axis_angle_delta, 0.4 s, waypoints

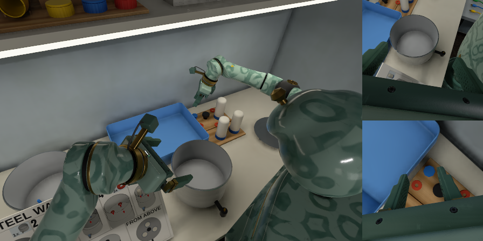R 646 -329 143, 29 21 -93, 61 -79 1, 48. L 345 104 372, 3 -76 -65, -99 6 -12, 110. Base. Camera 124 300 784, 51 -51 -69, -69 -72 3

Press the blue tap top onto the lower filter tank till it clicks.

right position: 0.7 -0.6 -5.8; rotation: 0.00 0.30 0.95 2.8
left position: 0.0 0.0 0.0; rotation: -0.68 0.39 -0.61 0.1
base: 0.0 0.0 0.0
